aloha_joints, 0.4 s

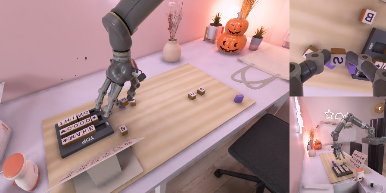R joints 27 52 36 91 -44 57 -93, 661 13 100, -1 11 -99, -12 99 11, 24, tips 0 -24 176, 30 107 170, 0 23 178, -30 107 170. Torso joints 765. Base. Camera 244 214 510, 61 -44 -66, -62 -78 -5
[0.464, 0.908, 0.632, 1.582, -0.775, 0.987, -1.629, 0.16, 0.000, -0.024, 0.176, 0.030, 0.107, 0.170, 0.000, 0.023, 0.178, -0.030, 0.107, 0.170, 0.765, 0.000, 0.000, 0.000]

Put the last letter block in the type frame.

[0.348, 1.067, 0.696, 1.298, -0.934, 1.263, -2.337, 0.06, 0.000, -0.020, 0.175, 0.030, 0.107, 0.170, 0.000, 0.018, 0.176, -0.030, 0.108, 0.170, 0.765, 0.000, 0.000, 0.000]
